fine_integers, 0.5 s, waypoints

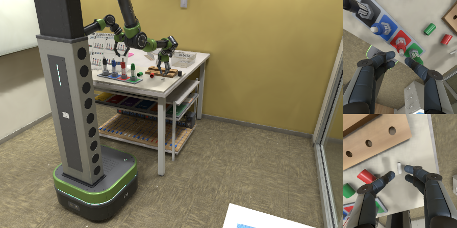R 543 -232 818, 0 0 -100, -23 -97 0, 20, tips 0 -19 146, 12 18 147, -12 18 147. L 397 21 952, 0 0 -100, 57 -82 0, 20, tips 0 19 145, 12 -18 147, -12 -18 147. Base. Camera -1124 -1146 1437, 80 40 -45, 46 -89 2
54290,-23213,81801,31202,-3598,32,1982,0,-1915,14558,1151,1756,14681,-1152,1799,14711,39721,2074,95191,29982,9366,17,2001,0,1920,14538,1151,-1809,14674,-1152,-1773,14675,0,0,0

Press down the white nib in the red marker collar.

54273,-23217,81818,31202,-3603,40,2027,0,-1960,14541,1151,1788,14691,-1152,1788,14716,39211,3504,93717,29971,9389,9,2012,0,1915,14611,1152,-1823,14682,-1152,-1789,14683,1,6,1
